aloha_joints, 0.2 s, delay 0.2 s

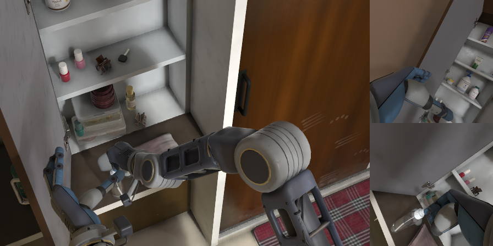R joints -10 48 23 100 25 -21 -39, 767 171 137, 23 13 -97, 85 46 26, 0, tips 17 37 68, 15 39 104, 5 36 63, -8 34 55. L joints 16 -38 -17 139 105 25 -39, 510 232 584, 84 -52 -13, -54 -83 -14, 81, tips 13 10 103, 18 -89 104, 3 -89 105, -11 -90 102. Torso joints 329. Camera -8 227 1404, 55 -16 -82, -27 -96 1
[0.274, -0.658, -0.296, 2.429, 1.831, 0.432, -0.680, 1.00, 0.013, 0.010, 0.103, 0.018, -0.089, 0.104, 0.003, -0.089, 0.105, -0.011, -0.090, 0.102, -0.175, 0.837, 0.408, 1.752, 0.437, -0.358, -0.675, 0.00, 0.017, 0.037, 0.068, 0.015, 0.039, 0.104, 0.005, 0.036, 0.063, -0.008, 0.034, 0.055, 0.329]

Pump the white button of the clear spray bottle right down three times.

[0.272, -0.659, -0.296, 2.426, 1.826, 0.430, -0.674, 1.00, 0.013, 0.010, 0.103, 0.018, -0.089, 0.104, 0.003, -0.089, 0.105, -0.011, -0.090, 0.102, -0.194, 0.816, 0.381, 1.745, 0.465, -0.317, -0.682, 0.00, 0.018, 0.037, 0.068, 0.015, 0.041, 0.105, 0.005, 0.036, 0.062, -0.008, 0.034, 0.055, 0.328]
